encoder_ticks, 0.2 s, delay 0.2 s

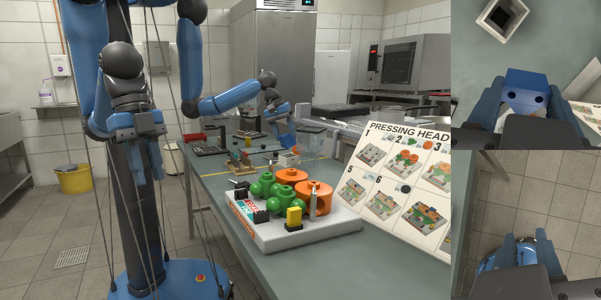R joints 22 -12 138 0 -107 -4, 381 -344 1026, 31 -12 -94, -31 -95 2, 26. L joints 18 -10 124 0 -95 73, 424 321 968, 31 12 -94, 95 0 31, 55. Torso joints 781. Base. Camera 754 -662 1208, -51 82 -28, 85 52 -3
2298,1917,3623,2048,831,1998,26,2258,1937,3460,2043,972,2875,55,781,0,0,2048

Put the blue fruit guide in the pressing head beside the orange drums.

2306,1924,3611,2053,833,1993,26,2247,1940,3458,2038,971,2884,47,781,3,-5,2042
